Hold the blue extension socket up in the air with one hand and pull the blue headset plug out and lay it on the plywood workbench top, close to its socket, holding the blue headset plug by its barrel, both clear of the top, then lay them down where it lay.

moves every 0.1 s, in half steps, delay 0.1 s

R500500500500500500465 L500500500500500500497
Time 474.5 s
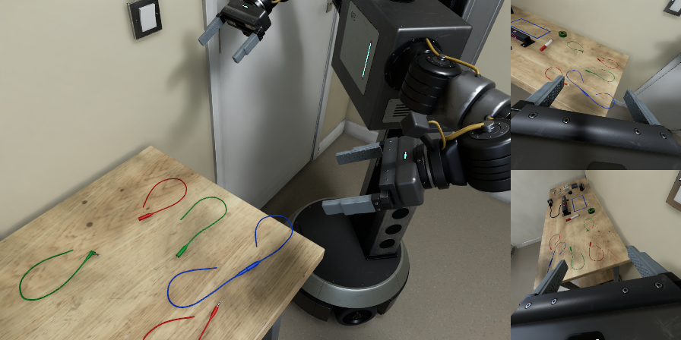C543 R478599458438550439430500571110e515526550 L530604357417550526532503595110e644599347

L497506500501498498500
R500500500500500500460 L493514502500494497489
R500500500500500500460 L483530504501488493500
R499500502500500500460 L472548505502482488489
R499500502500500500473 L462564508503476487500
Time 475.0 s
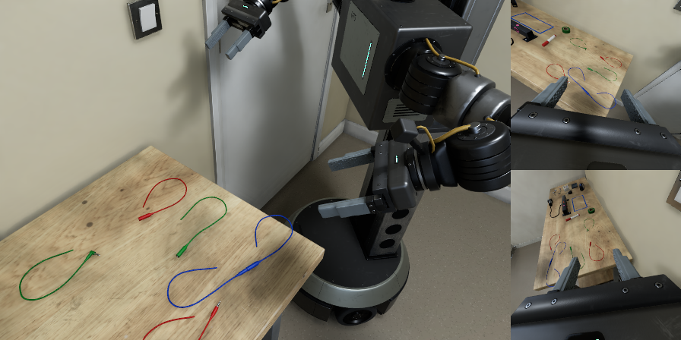C543 R478599458438550439430500571047e515526550 L526611357418554520524501597088e641598345

L457576508503472484489
L455580507504468483500
L457580508503468481489
L457582508503468481500
L457582508503468481490
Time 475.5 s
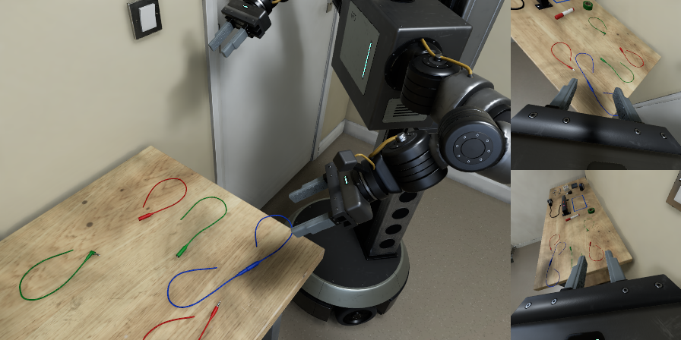C543 R478599458438550439430500571034e515526550 L514632359425566500496496600066e622594336

L455582510504468483500
L457582508504468483495
L462578508504468480500
L465574508504468480500
Re501500498 L471570507503468481500e371522508
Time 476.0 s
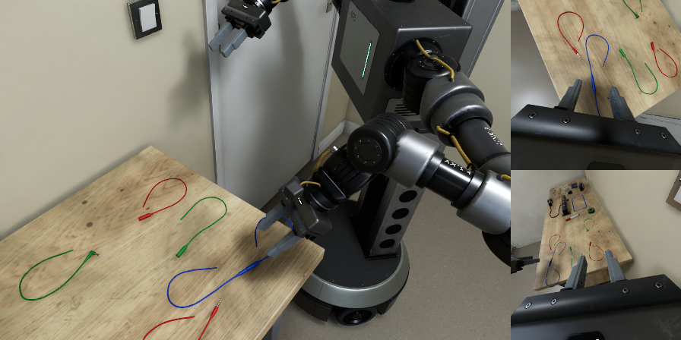C543 R478600458438550439430500571034e515526550 L504654362440578483466495594051e587601331

Re501500498 L476564506501470483500e392494514
L481554505502472486500e402476518
R502498501 L485550503502476486500e417478519
L489544501502478486500e431486521
L493532502502484488500e448490516
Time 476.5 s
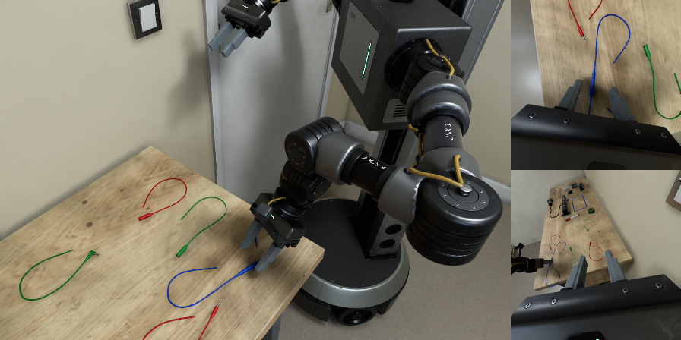C543 R478599458438550439430500571034e515526550 L499668363455585473446498584051e566598334

L496520502501490493500e467492512
hold
hold
hold
hold
L500500500500500500481
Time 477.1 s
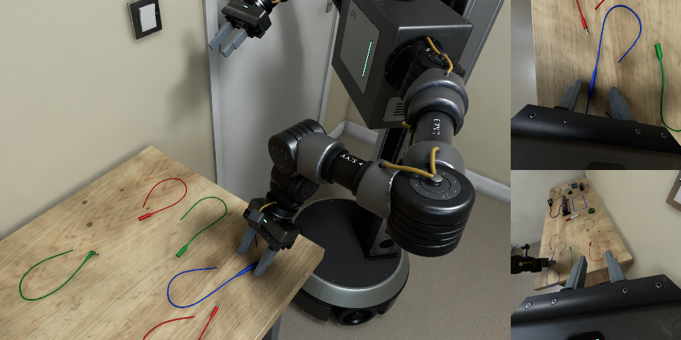C543 R478599458438550439430500571034e515526550 L498671363461587471440500580051e559597336

L503496497
L505494494
L506492492
L505496494500500500488e510492498
L503504497e503490500
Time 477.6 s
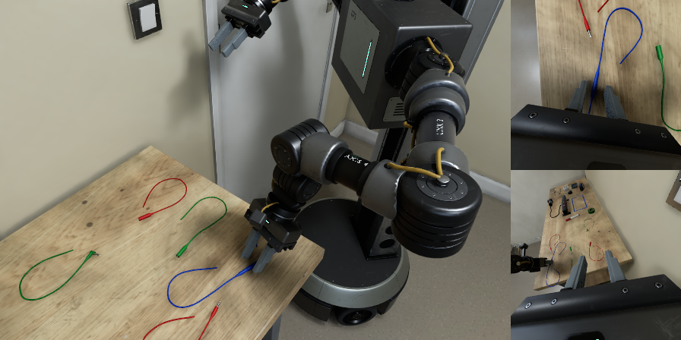C543 R478599458438550439430500571034e515526550 L499670361461587471440500580020e561596336

L500510500
L500510500
L500508500
L500504500e499490502
L500504500e496488502
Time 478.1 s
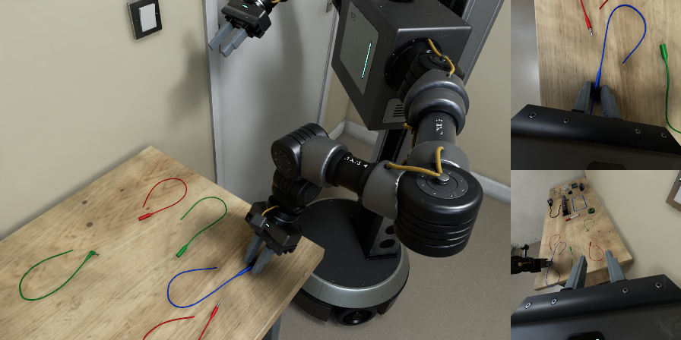C543 R478600458438550439430500571034e515526550 L499673361461587471440500580020e561595336

Le500494500
L499502502
L502506501e499490502
L500500500e500500500
hold
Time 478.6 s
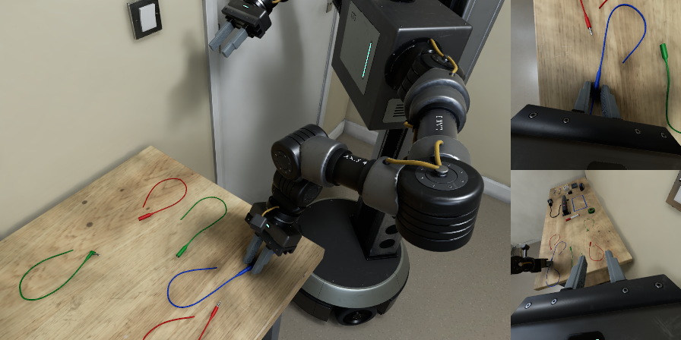C543 R478599458438550439430500571034e515526550 L499673361460587471441500580020e560594336

hold
hold
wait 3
L503500500500500500480
hold
hold
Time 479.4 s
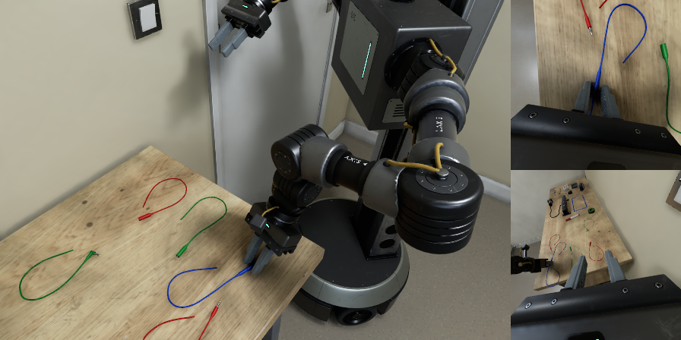C543 R478599458438550439430500571034e515526550 L499673361461587471441500580020e561594336

L500500500
hold
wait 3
L500490500e499484502
L500476500e502474501
L499456502e503460503
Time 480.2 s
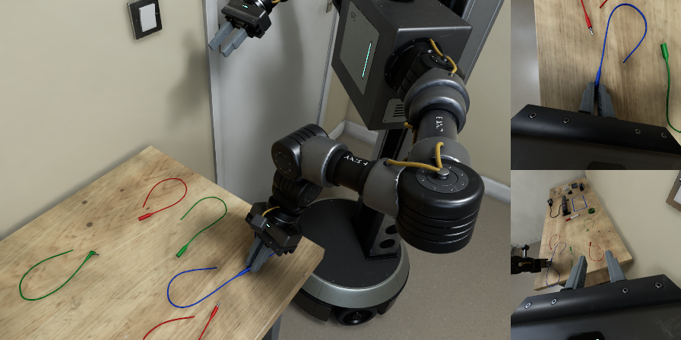C543 R478599458438550439430500571034e515526550 L499672361461587471441500580008e561593336

L500440500e507446504
L500422500e509432508
L502414501e512430510
L500410500e517426514
L500410500e520432514
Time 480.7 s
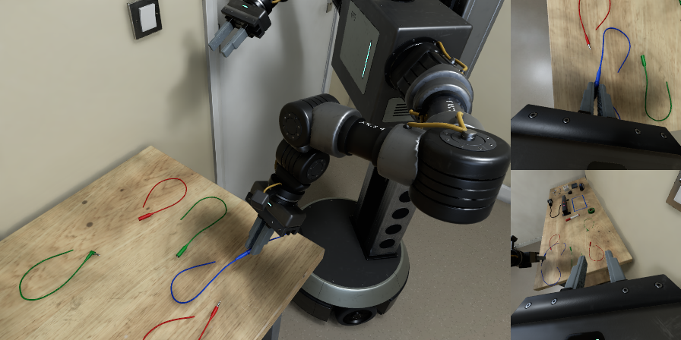C543 R478599458438550439430500571034e515526550 L499655361460587471441500581008e563578337

L500408500e521436515
L499410502e523438516
L499416502e523448514
L499420502499504502500e523458514
L498436506499512502500
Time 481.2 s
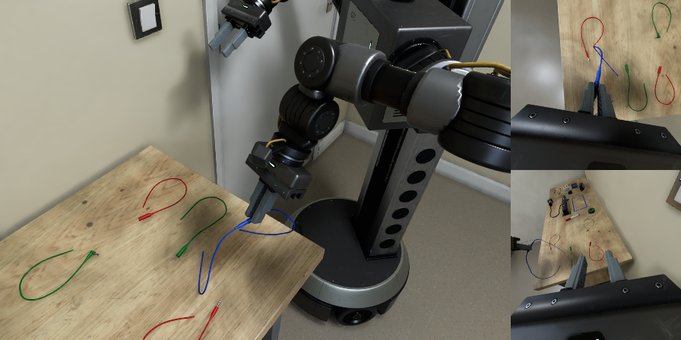C543 R478599458438550439430500571034e515526550 L499629361460587471441500581008e571560342

L495454509496520502500
L490476512495526503500
L487490515493532505500
L489496517493536505500
L489496519492538506500
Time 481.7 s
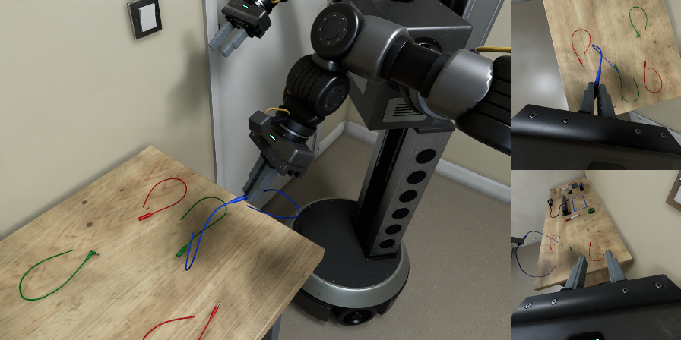C543 R478599458438550439430500571034e515526550 L497620364452585477461503592008e575561340

L491498521494536508500
L491498521495536506500
L490498518493538505500
L489498519493538505500
L491498521493538505500
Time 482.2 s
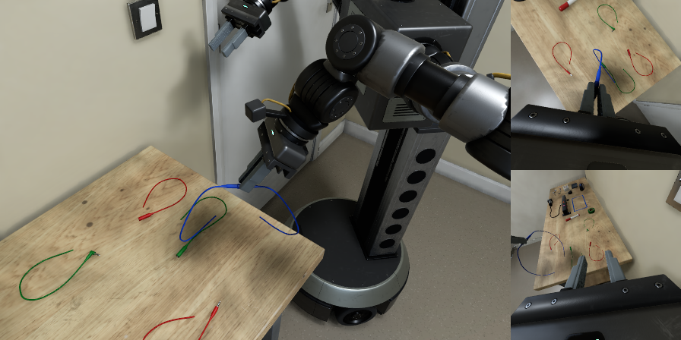C543 R478599458438550439430500571034e515526550 L494620369443581489491507599008e579567337

L492498519493536505500
L491498521493536505500
L491496521493536505500
L493498521495538506500
L493498521495538506500
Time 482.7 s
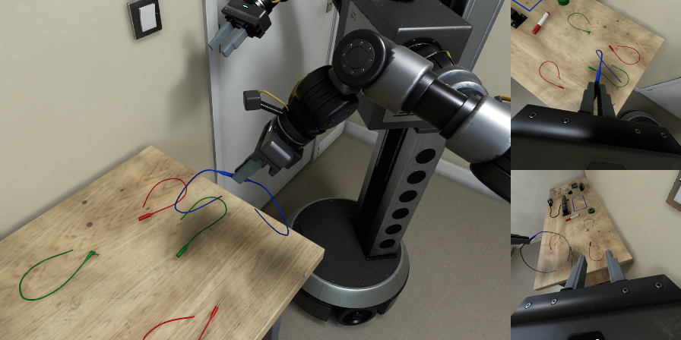C543 R478599458438550439430500571034e515526550 L492619375438578506528515595008e583575334

L493498521493538505500
L492498519493536505500
L493498521493536505500
L493498521493538505500
L493498521495538506500
